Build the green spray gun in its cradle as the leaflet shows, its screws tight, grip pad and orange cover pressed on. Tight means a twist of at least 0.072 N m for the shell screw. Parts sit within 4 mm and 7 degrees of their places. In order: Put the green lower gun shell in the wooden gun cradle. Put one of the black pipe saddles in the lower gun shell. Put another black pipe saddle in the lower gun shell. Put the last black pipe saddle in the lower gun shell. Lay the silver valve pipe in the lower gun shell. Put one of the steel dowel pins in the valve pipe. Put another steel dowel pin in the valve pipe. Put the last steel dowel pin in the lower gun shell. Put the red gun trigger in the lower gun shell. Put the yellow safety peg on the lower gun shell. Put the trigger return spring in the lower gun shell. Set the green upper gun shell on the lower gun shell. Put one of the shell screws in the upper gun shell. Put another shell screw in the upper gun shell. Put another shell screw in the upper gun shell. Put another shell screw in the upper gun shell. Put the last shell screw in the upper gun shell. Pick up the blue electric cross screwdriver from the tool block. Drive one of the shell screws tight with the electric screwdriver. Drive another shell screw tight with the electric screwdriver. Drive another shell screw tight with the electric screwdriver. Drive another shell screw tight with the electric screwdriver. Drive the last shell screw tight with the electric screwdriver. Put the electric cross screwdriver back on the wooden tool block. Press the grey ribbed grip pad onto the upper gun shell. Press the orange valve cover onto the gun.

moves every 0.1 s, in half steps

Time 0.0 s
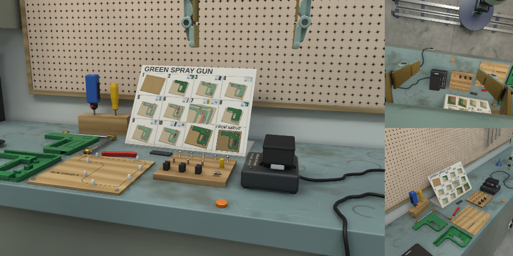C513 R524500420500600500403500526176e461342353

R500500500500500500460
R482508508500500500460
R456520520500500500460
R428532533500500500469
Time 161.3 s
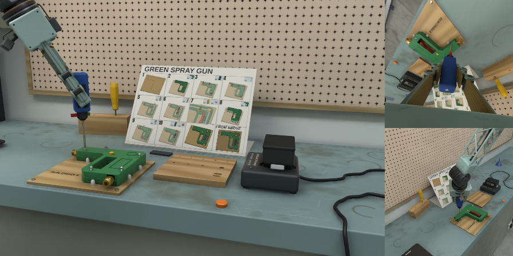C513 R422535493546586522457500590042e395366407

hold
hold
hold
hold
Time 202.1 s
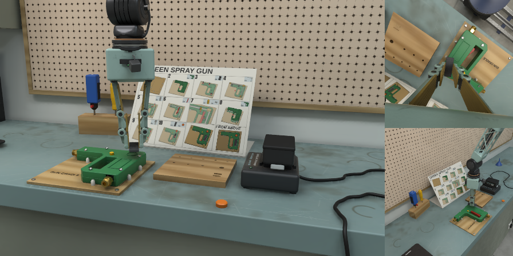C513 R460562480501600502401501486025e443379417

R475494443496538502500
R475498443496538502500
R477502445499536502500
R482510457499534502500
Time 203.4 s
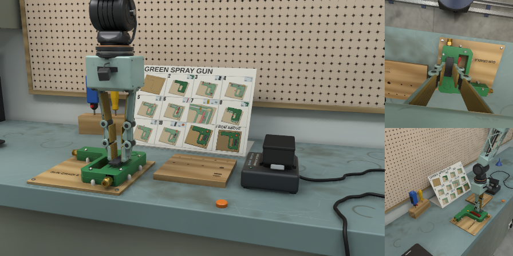C513 R454566466500600500404500527025e441376415

hold
R502506501
R503512500500498500500
R503514500
R500512500
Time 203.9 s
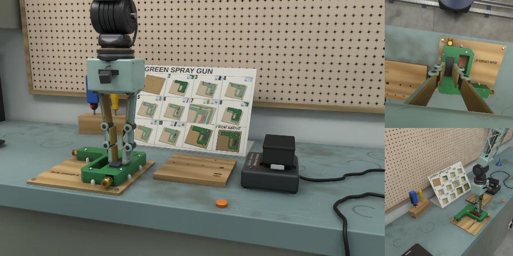C513 R454567466500600499403500526025e442377416

R500516500
R500522500
R500526500
R500530500
R500524500
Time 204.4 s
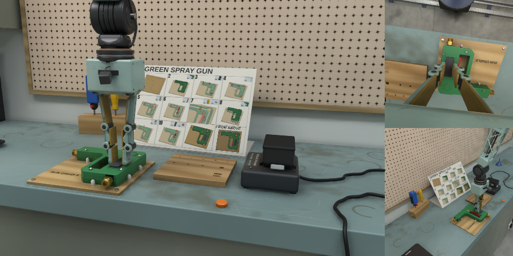C513 R454568467500600500404500526025e442378416

R500516500
R500506500
R500498500
R500496500
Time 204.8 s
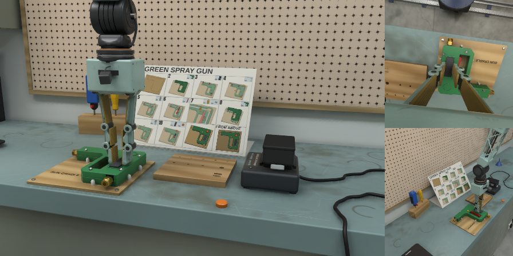C513 R454568467500600500404500526025e441377416

hold
hold
R500498500
R500500500500500500510
R500500500500500500509
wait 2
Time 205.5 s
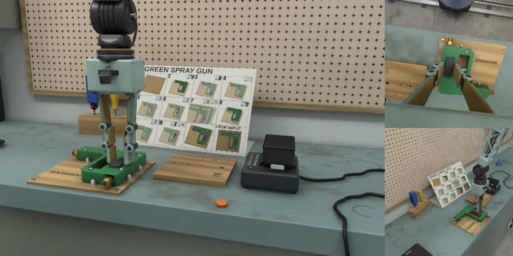C513 R454568467500600500404500526034e441377416

R498498499
R500484500
R505468497500500500512
R529464483500496500500
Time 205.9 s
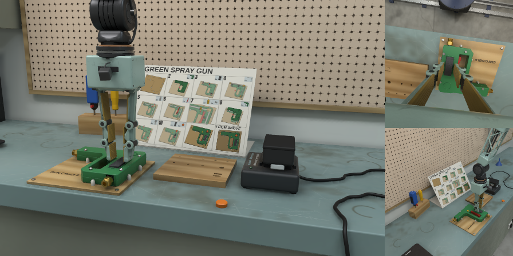C513 R455565466500600500404500526034e441375414

R554474465500492500500
R579488452502490501500
R590496446500490500500
R596504443498490499500
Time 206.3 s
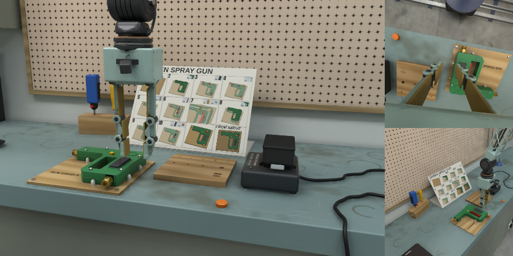C513 R469561458500600501402499520046e451371407

R596504443498490499500
R597504441498490499500
R597504441498490499500
R596504443497490497500
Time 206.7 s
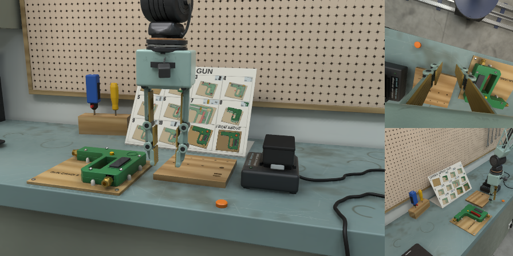C513 R488562446499600501401498513046e465371400

R596504443498490496500
R594504444498490496500
R594506444498490496500
R585516449497490497500
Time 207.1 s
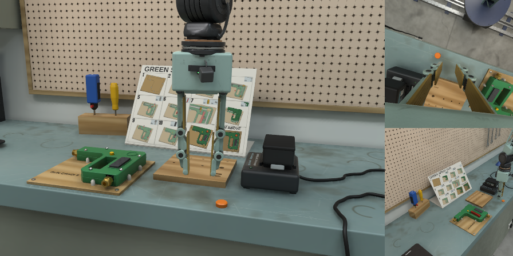C513 R508563434499600501400499506046e479371392

R571526459497490497500
R542532476
R516530490
R501520498498498496500
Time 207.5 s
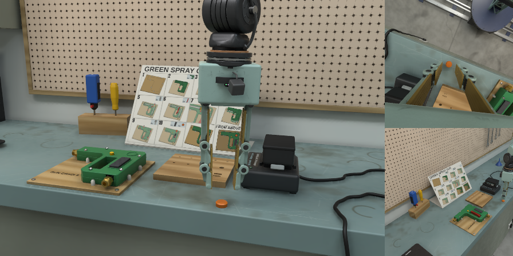C513 R518568428499600500400499501046e488376391

hold
hold
hold
hold
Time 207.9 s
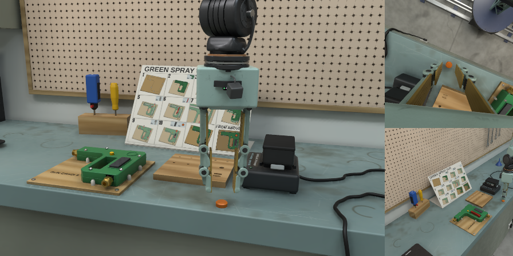C513 R518569428500600500400500500046e487376392

hold
hold
R500522500500500500492
R498544499
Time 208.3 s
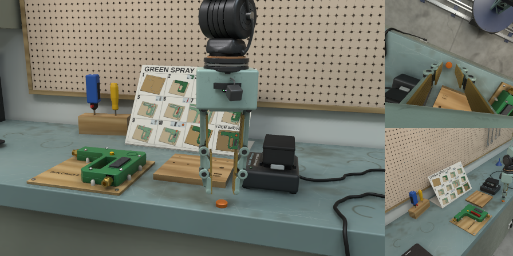C513 R517572428500600500400500500040e488377393

R500548500
R498532499
R500512500
hold
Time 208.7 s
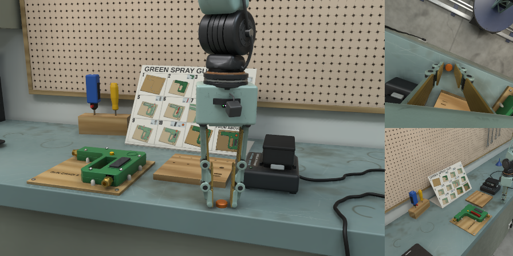C513 R517578428500600500400500500038e491383396

hold
R500500500500500500462
hold
hold
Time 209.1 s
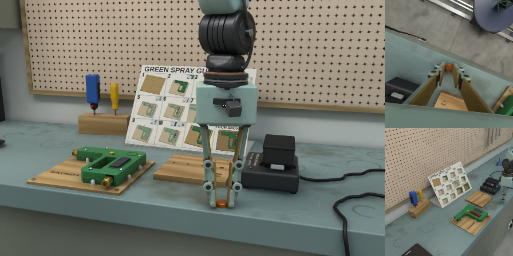C513 R517578428500600500400500500025e491383396

hold
hold
hold
R500486500
R499468502
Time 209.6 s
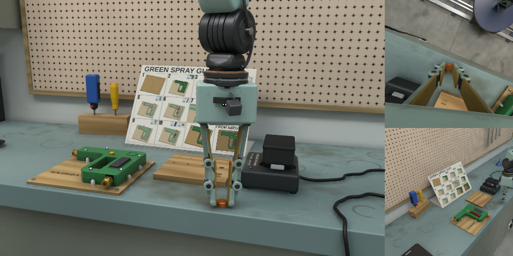C513 R518576428500600500400500500025e491382396

R488442511500496500500
R475432526500494500500
R451444547500492500500
R432466568499490502500
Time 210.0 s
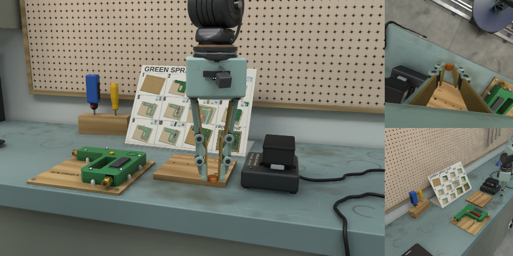C513 R511564435501600500400501496025e482374393

R420486579499490502500
R419494580500490503500
R419496580503492503500
R420496582503490503500
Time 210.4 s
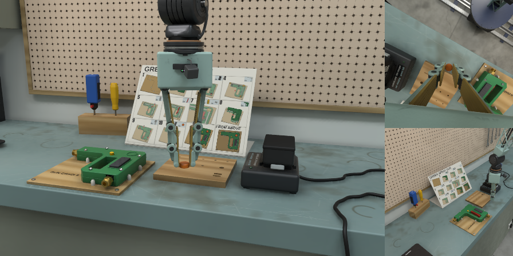C513 R494563451501600499401501489025e469374402

R419494580503490503500
R419496580503492503500
R419496580503492503500
R419498580503492503500
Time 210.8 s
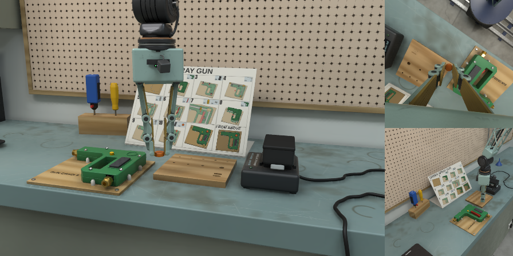C513 R478561467501600499401501483025e456376410

R419498580503490503500
R420498579503490503500
R425502573503492503500
R437512562503492503500
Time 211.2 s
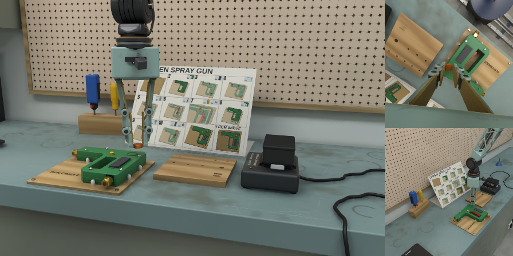C513 R462561483501600499403501477025e445379417

R460524539
R483528520503496503500
R497520503
hold
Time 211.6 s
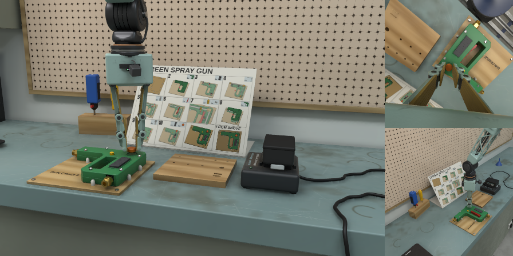C513 R458566487500600500403500474025e442384422

hold
hold
hold
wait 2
R500508500
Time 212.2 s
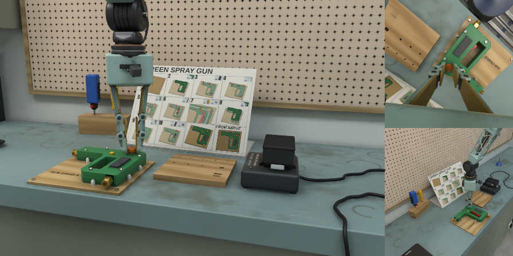C513 R458566486500600500403500475025e442384421

R501514498
R503516500
R500512500
R500516500
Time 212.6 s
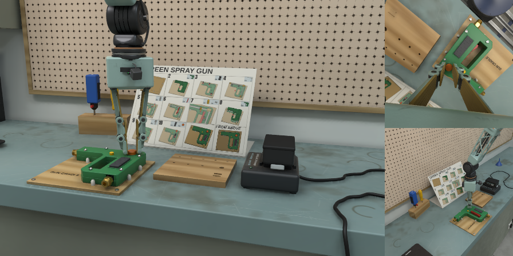C513 R459567486500600500403500475025e443385422

R500522500
R500528500
R500530500
R500524500
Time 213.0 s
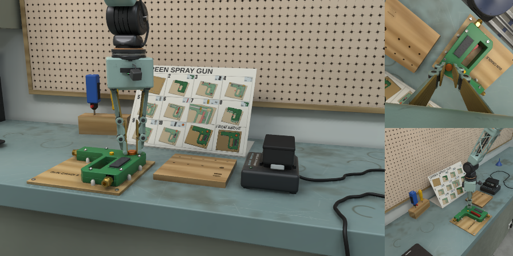C513 R459568487500600501403500475025e443385423

R501514498
R501502498
R501494498
R500492500
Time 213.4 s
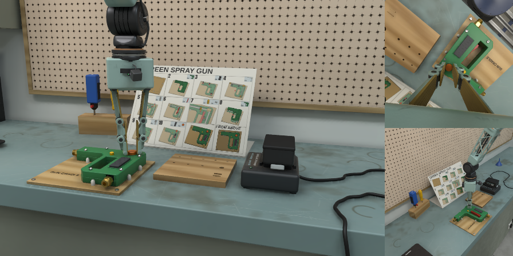C513 R459568487500600500403500475025e443385423

R498492499
hold
R500496500
hold
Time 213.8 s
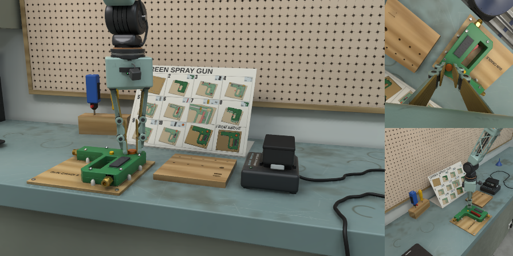C513 R459567486501600501403501475025e442385422

hold
R500498500
R500500500499500502510
R500500500499500502508
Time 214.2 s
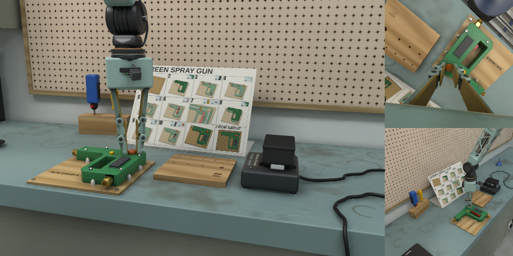C513 R459568487500600500403500475025e442385423

hold
hold
R500496500
R500472497
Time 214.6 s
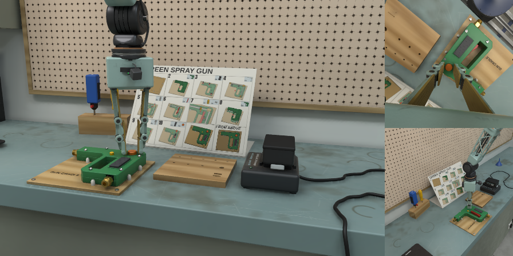C513 R459567487500600500403500475033e443385422

R498440496500500500517
R498412487
R494402479
R493404472
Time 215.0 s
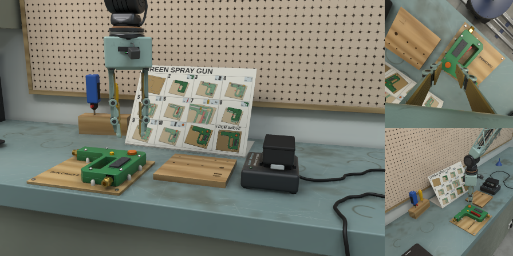C513 R458552484500600501403500475050e440374413

R491412471
R493438478
R496460483
R500482494
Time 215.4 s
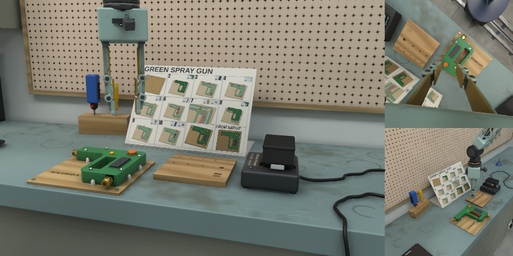C513 R457538479500600501403500475050e438364403

hold
hold
hold
hold
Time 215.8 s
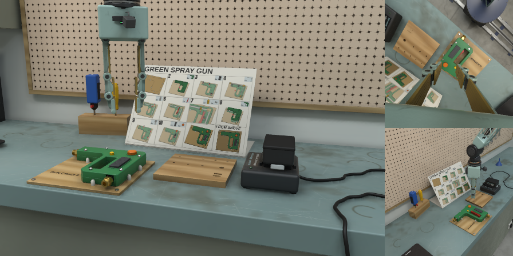C513 R457537479500600500403500475050e438364403

hold
hold
hold
hold
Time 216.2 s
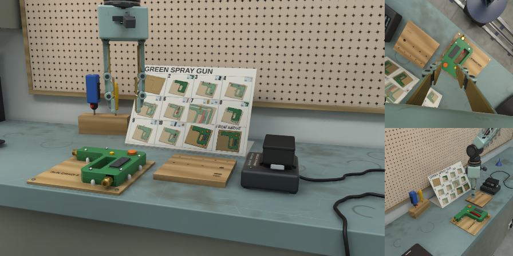C513 R457537479500600500403500475050e438364403

hold
hold
hold
hold
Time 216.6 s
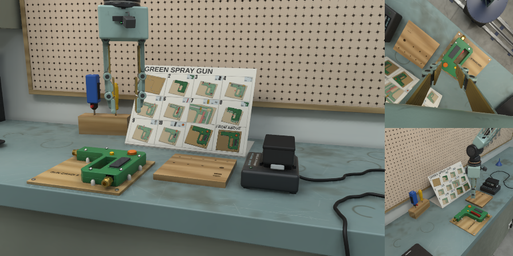C513 R457537479500600500403500475050e438364403

done
